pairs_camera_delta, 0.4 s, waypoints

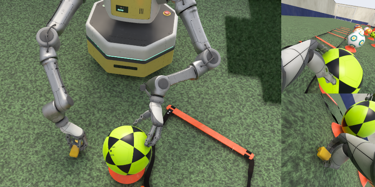R -318 261 1571, -10 85 52, 98 17 -9, 35, tips 14 24 134, 25 76 135, 7 75 135, -10 44 69. L 1 174 1381, -63 73 26, -50 -64 59, 104, tips 9 10 133, 25 -112 135, 7 -115 135, -11 -108 131. Camera 1405, 5 -65 -76

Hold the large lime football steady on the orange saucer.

R: position x=+4 y=-7 z=-30 rotation rx=-4.9 ry=+2.7 rz=-1.1 grip=-15 thumb thumb_x=+2 thumb_y=+20 thumb_z=-5 index index_x=-1 index_y=-10 index_z=-2 middle middle_x=+0 middle_y=-11 middle_z=-3 ring ring_x=+0 ring_y=+1 ring_z=-5 | L: position x=+0 y=+0 z=+0 thumb thumb_x=+0 thumb_y=+0 thumb_z=+0 middle middle_x=+0 middle_y=+0 middle_z=+0 ring ring_x=+0 ring_y=+0 ring_z=+0
